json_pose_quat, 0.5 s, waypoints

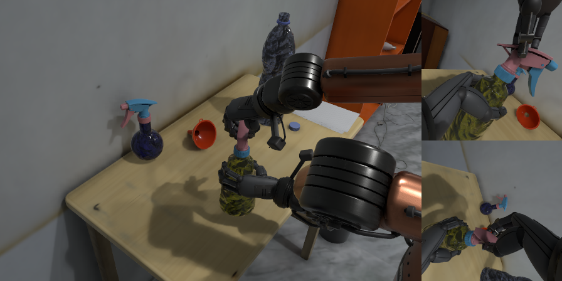R 569 143 937, 8 -32 -94, 97 23 1, 12, tips 7 25 104, 19 48 104, 4 52 105, -10 57 103. L 580 133 839, 86 -48 -17, -49 -87 -1, 45, tips 12 -12 104, 19 -67 105, 4 -71 104, -9 -76 102. Camera 249 670 1421, 47 -62 -63, -78 -62 3
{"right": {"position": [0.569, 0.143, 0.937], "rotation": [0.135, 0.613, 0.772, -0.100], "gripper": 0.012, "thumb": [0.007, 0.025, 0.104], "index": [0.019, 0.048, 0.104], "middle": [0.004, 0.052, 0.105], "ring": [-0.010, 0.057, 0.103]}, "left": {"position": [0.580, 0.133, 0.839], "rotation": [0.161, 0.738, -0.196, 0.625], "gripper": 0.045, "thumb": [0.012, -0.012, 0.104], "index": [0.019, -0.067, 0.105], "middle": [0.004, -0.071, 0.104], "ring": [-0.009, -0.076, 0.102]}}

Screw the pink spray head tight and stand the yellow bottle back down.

{"right": {"position": [0.568, 0.142, 0.938], "rotation": [0.132, 0.621, 0.765, -0.106], "gripper": 0.000, "thumb": [0.019, 0.062, 0.085], "index": [0.016, 0.032, 0.096], "middle": [0.004, 0.040, 0.100], "ring": [-0.010, 0.047, 0.099]}, "left": {"position": [0.581, 0.136, 0.837], "rotation": [0.159, 0.742, -0.189, 0.624], "gripper": 0.030, "thumb": [0.017, -0.050, 0.093], "index": [0.017, -0.049, 0.102], "middle": [0.004, -0.059, 0.102], "ring": [-0.010, -0.069, 0.102]}}
